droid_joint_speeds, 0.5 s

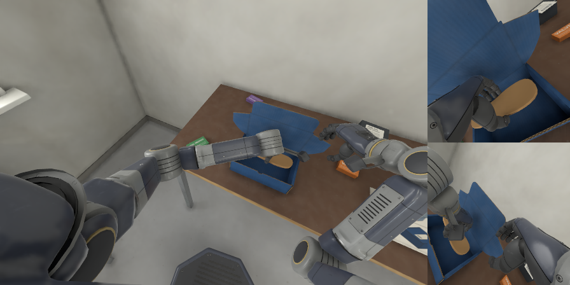R joints 1 28 19 115 26 -97 -29, 511 -215 1057, 28 12 -95, 88 35 31, 48, tips 15 15 124, 21 78 125, 4 78 125, -12 79 122, -28 81 110. L joints 2 52 -69 74 16 -72 57, 554 -75 899, 5 -1 -100, -98 18 -5, 50, tips 15 -12 124, 21 -77 125, 4 -77 126, -12 -76 122, -28 -73 109. Torso joints 626. Base. Camera 106 21 1481, 59 18 -79, 30 -96 0

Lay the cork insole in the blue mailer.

[0.00, 0.00, 0.00, 0.00, 0.00, 0.00, 0.00, 0.50, 0.000, 0.000, 0.000, 0.000, 0.000, 0.000, 0.000, 0.000, 0.000, 0.000, 0.000, 0.000, 0.000, 0.000, 0.000, -0.09, -0.09, 0.00, -0.30, -0.03, 0.24, -0.02, 0.63, 0.000, 0.000, 0.000, 0.000, 0.000, 0.000, 0.000, 0.000, 0.000, 0.000, 0.000, 0.000, 0.000, 0.000, 0.000, 0.000, 0.000, 0.000, 0.000]
